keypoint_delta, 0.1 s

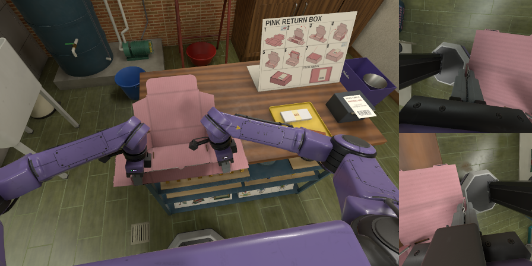R 93 640 265, 21 94 -27, 15 -30 -94, 7. L -210 641 220, -13 94 -32, -14 31 94, 7. Base. Head -9 57. Camera 1490, 0 84 54, 100 0 0

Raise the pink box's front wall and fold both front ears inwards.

R500503503502496489501499502 L499502505503497490498500503 B500500500
